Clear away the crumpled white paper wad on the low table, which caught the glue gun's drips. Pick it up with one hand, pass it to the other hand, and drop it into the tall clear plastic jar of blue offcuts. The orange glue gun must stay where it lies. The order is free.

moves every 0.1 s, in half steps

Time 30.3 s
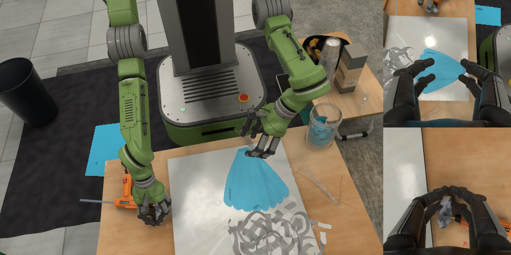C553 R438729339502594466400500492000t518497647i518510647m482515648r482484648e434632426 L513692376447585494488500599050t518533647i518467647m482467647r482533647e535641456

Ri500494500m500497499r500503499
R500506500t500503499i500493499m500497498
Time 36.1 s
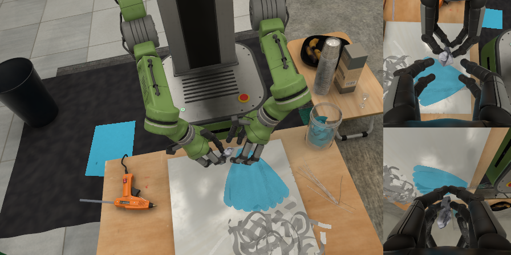C553 R487702373546588506488500599000t518497648i518509648m482512646r482487646e440639443 L502696373447585494488500599050t518533647i518467647m482467647r482533647e532640454

L488506499
hold
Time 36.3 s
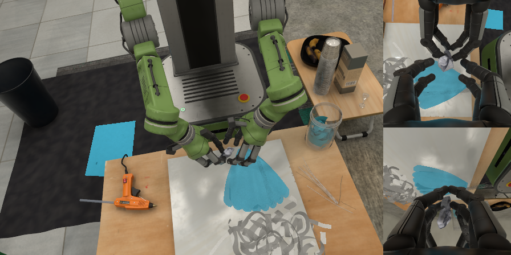C553 R487702373546588506488500599000t518497648i518509648m482512646r482487646e440639443 L500696373447585494488500599050t518533647i518467647m482467647r482533647e532640454

hold
Lt500497500i500503500m500503500r500497500
Lt500495500i500505500m500505500r500495500
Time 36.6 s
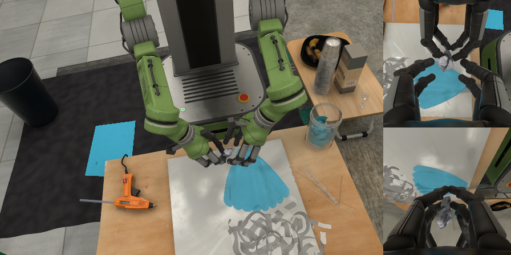C553 R487702373546588506488500599000t518497648i518509648m482512646r482487646e440639443 L501696373447585494488500599048t518532647i518468647m482468647r482532647e532640454

Lt500495500
Lt500495500i500505500m500505500r500495500
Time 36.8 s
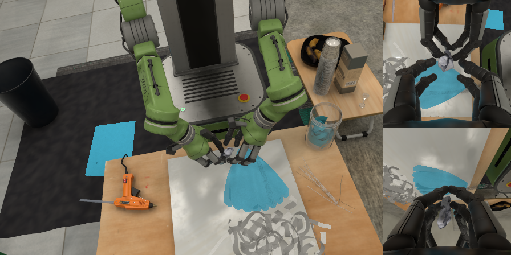C553 R487702373546588506488500599000t518497648i518509648m482512646r482487646e440639443 L501696373447585494488500599042t518529647i518471647m482471647r482529647e532640454

Lt500495500i500505500m500505500r500495500
Lt500495500i500505500m500505500r500495500
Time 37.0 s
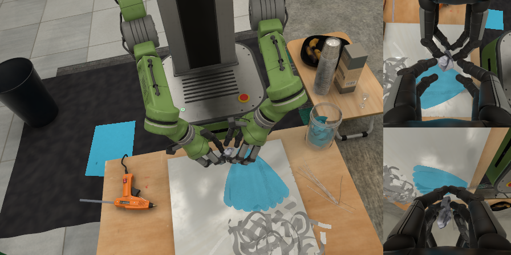C553 R487702373546588506488500599000t518497648i518509648m482512646r482487646e440639443 L501696373447585494488500599035t518525647i518474647m482474647r482526647e532640454

Lt500495500i500505500m500505500r500495500
Lt500495500i500505500m500505500r500495500
